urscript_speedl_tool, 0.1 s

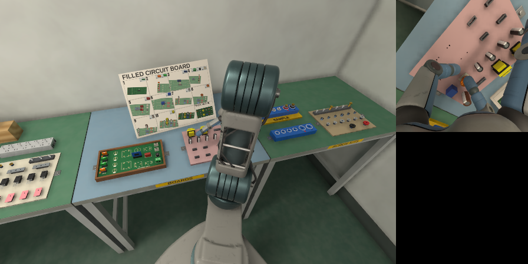R 119 593 576, -14 99 6, -24 -9 97, 15, tips 0 -17 158, 124 0 138, 0 17 158, -124 0 138. Base. Head -37 45. Camera 1436, 0 71 70, 100 0 0

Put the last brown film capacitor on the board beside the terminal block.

speedl(in_tool([-0.093, -0.009, 0.067, -0.01, 0.01, 0.03]), a=5)
rq_move(231)
set_thumb([0.000, 0.000, 0.000])
set_index([0.000, 0.000, 0.000])
set_middle([0.000, 0.000, 0.000])
set_ring([0.000, 0.000, 0.000])
set_base([0.000, 0.000, 0.00])
set_head([0.00, 0.00])
